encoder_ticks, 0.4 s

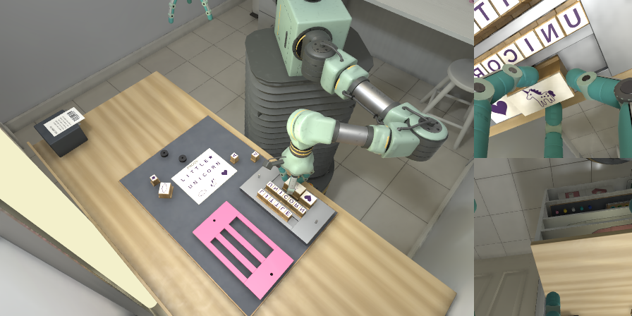R joints 111 36 -79 107 -117 136 115, 423 -158 236, 0 0 -100, 0 100 0, 142, tips 0 -82 147, 71 41 147, -71 41 147. L joints 88 120 -81 138 -127 113 -71, 167 510 60, 4 8 -100, 63 -78 -3, 32, tips 0 23 146, 22 -12 147, -22 -12 146. Torso joints 261. Base. Camera 383 967 882, -6 -57 -82, -99 13 -1
3309,2458,1151,3264,717,3591,3359,142,0,-82,147,71,41,147,-71,41,147,3046,3416,1121,3616,608,3336,1244,32,0,23,146,22,-12,147,-22,-12,146,261,0,0,2048

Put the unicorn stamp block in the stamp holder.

3309,2458,1151,3264,717,3591,3359,142,0,-82,147,71,41,147,-71,41,147,3026,3390,1116,3564,635,3348,1214,17,0,20,145,14,-9,144,-13,-10,143,261,0,0,2048
